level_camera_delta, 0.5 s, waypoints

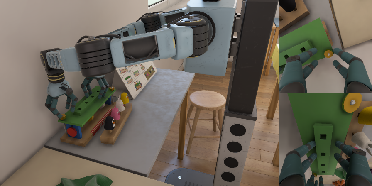R -221 506 945, -7 97 -23, 96 -1 -29, 47, tips 19 -31 131, 19 31 131, -19 31 131, -19 -32 131. L -322 492 790, 0 100 0, -68 0 -73, 40, tips 19 28 131, 19 -28 131, -19 -28 131, -19 28 131. Base. Camera 631, -1 47 88, 100 3 0

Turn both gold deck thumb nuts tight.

R505465505503482503486t500507499i500491499m500492499r500509499 L500500500500500500501t500500500i500500500m500499500r500500500 B500500500
